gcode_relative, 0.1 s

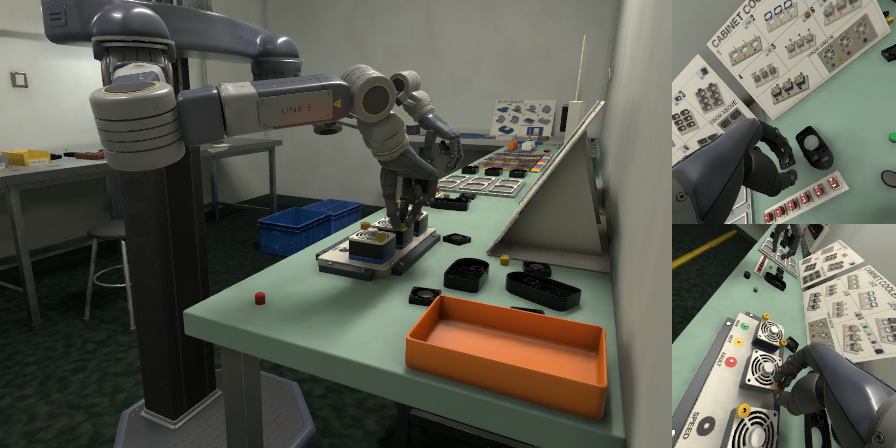R 512 -56 69, -1 0 -100, 30 95 0, 8, tips 15 35 125, 24 57 126, 6 59 125, -10 40 65, -21 39 58. L 450 405 98, 0 0 -100, -100 0 0, 22, tips 16 -28 125, 24 -65 125, 6 -65 125, -10 -40 66, -22 -40 59. Base. Camera 775 -791 267, -45 85 -26, 88 47 0

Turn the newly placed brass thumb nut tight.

T1 G91 G1 X0.0 Y0.0 Z0.0 A-0.2 B-0.2 C-5.5 S0.0
T1 M100 (ring) 0.3 -0.2 -1.3
T1 M100 (little) 1.0 0.0 -1.2
T2 G91 G1 X0.0 Y0.0 Z0.0 A0.0 B0.0 C0.0 S21.9
